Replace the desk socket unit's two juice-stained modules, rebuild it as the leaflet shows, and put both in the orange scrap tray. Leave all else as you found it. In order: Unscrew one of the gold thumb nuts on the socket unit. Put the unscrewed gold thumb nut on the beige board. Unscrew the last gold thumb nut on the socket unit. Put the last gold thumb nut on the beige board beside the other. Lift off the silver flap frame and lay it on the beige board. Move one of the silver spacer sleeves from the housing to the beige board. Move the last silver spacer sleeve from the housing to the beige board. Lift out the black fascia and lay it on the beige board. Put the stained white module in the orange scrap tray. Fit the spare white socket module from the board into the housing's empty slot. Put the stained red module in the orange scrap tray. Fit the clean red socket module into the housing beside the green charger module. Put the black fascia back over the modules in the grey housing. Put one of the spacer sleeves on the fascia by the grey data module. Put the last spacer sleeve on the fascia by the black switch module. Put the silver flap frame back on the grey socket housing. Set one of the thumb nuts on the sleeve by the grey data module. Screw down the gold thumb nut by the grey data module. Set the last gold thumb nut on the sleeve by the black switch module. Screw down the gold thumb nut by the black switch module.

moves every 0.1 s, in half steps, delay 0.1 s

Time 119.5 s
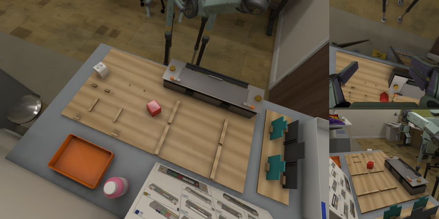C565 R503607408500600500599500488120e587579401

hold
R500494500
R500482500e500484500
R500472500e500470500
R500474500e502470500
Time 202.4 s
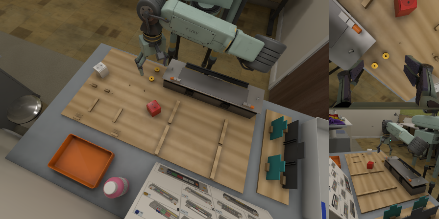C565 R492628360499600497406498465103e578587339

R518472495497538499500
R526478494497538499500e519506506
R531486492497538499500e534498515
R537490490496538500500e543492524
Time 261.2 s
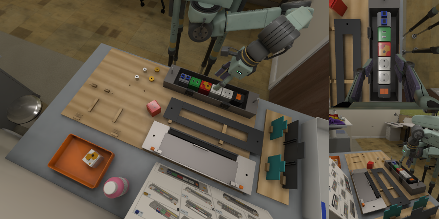C565 R557626342472595512539500592056e631595400

R461524515509500524500e510540498
R481526507505500513500
R493520505502500506500
R498512501
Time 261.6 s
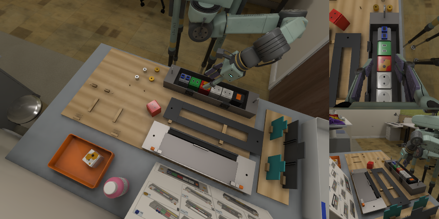C565 R550630345459589517539500592056e633602399

hold
R502502499
hold
hold
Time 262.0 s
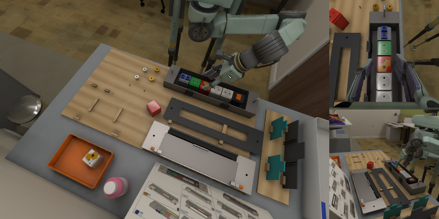C565 R550632345458589517539500592056e633604399

hold
R500508500
R500518500
R501530502
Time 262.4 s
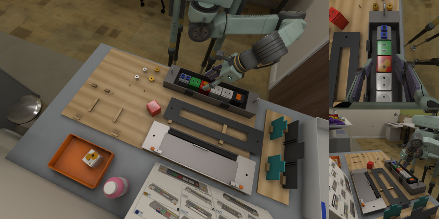C565 R550633345458589517539500592056e633604399

R501538502
R500534500
R500524500
R500512500
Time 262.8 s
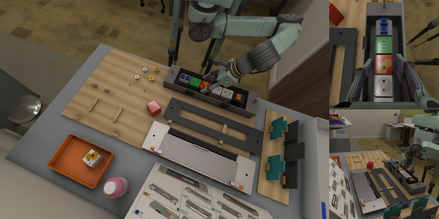C565 R550640345458589517539500592056e634608400

R500504500
hold
R500500500500500500484
hold
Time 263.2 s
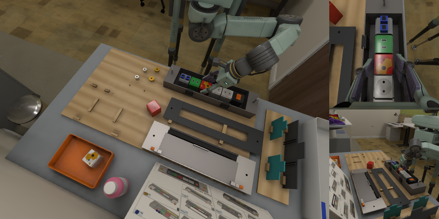C565 R550641345458589517539500592056e634609400

hold
hold
hold
hold
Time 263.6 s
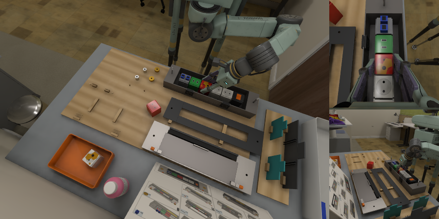C565 R550641345458589517539500592044e634609400

R500500500500500500495
hold
hold
hold
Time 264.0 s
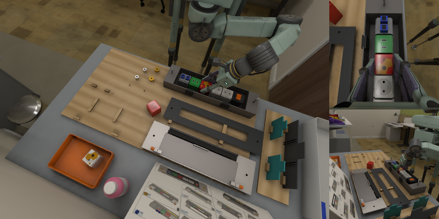C565 R550641345458589517539500592044e634609400

hold
R500492500
R500484500
R500470500
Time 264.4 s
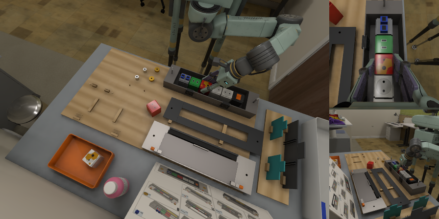C565 R550640345458589517539500592044e634609400

R500458500e495472498
R500444500e493464498
R497438497500498500500
R475446486502494499500
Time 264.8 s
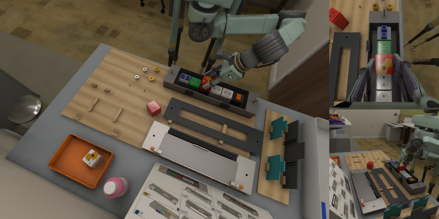C565 R550630345458589517539500592044e633603400

R448458471501488497500
R421474455500482496500
R407486448499480496500e461440436
R401496443497478499500e455460421
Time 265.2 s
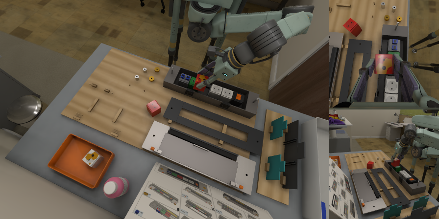C565 R538622338459590514530498596044e628593391

R399500442497478499500e453486409
R398502440497478499500e446506397
R399502442497478499500e441500407
R399500442498478501500e434500412
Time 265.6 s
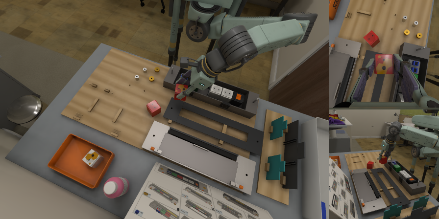C565 R518622326460591507515499599044e618588372

R397500443498478501500e428496418
R397502443498478501500e422506418
R398502440497478499500e418504424
R401502441496478501500e415514429
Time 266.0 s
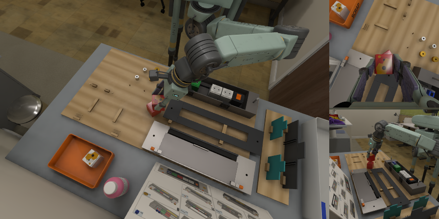C565 R496622315460592501500499600044e602588354

R399502442496476501500e411504440
R396504441498476501500e406494450
R396502441496478501500e403498453
R398502440496478501500e402514456
